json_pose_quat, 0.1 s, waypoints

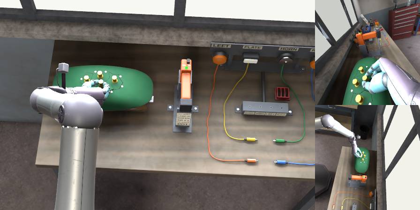R 673 37 138, 74 -12 -66, -22 -97 -7, 3, tips 15 33 125, 16 58 125, 7 44 73, -10 40 65, -21 39 58. Camera -95 -200 1649, 42 3 -90, 9 -100 1
{"arm": {"position": [0.673, 0.037, 0.138], "rotation": [0.014, 0.904, -0.117, 0.410], "gripper": 0.003, "thumb": [0.015, 0.033, 0.125], "index": [0.016, 0.058, 0.125], "middle": [0.007, 0.044, 0.073], "ring": [-0.010, 0.040, 0.065], "little": [-0.021, 0.039, 0.058]}}

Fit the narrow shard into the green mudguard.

{"arm": {"position": [0.673, 0.037, 0.135], "gripper": 0.001, "thumb": [0.015, 0.034, 0.124], "index": [0.016, 0.057, 0.125], "middle": [0.006, 0.044, 0.073], "little": [-0.021, 0.039, 0.059]}}
